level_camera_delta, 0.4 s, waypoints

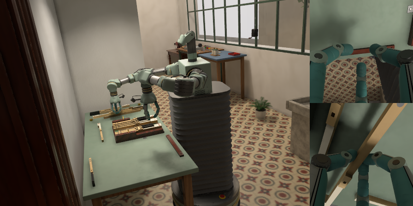R -405 715 2027, 0 100 0, 25 0 -97, 7, tips 0 -16 146, 5 8 143, -5 7 143. L -91 551 1426, 0 100 0, -59 0 81, 31, tips 0 24 147, 20 -12 147, -21 -12 147. Base. Camera 771, -4 31 95, 99 12 0

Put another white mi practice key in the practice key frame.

R502467496500492500506t500524486i481484483m520484482 Lt500500500i500500500m500500500 B500500500
